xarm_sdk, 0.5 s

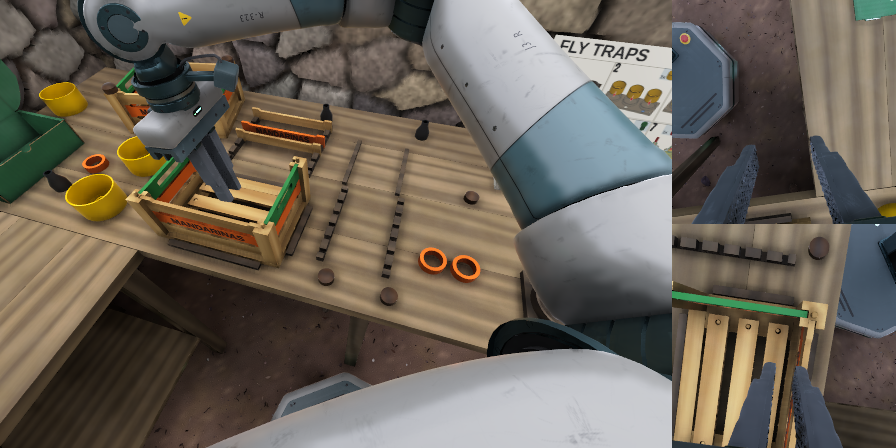R 509 49 183, -6 -10 -99, -82 57 0, 18. L 386 372 230, 0 0 -100, 57 82 0, 52. Base. Head -18 54. Camera 123 -19 560, 55 -19 -81, -32 -95 0
right.set_servo_cartesian([509.2, 49.0, 183.1, -179.7, -6.7, -124.5])
right.set_gripper_position(118)
left.set_servo_cartesian([385.5, 371.6, 229.6, 179.8, -0.1, 145.4])
left.set_gripper_position(346)
base.move(0.0, 0.0, 0.0)
head.move(-18.5, 54.3)

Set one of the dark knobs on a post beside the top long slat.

right.set_servo_cartesian([467.6, -105.3, 203.9, -180.1, -4.6, -124.4])
left.set_servo_cartesian([386.2, 207.4, 192.1, 180.2, 0.0, 145.3])
base.move(-0.1, -0.1, 0.0)
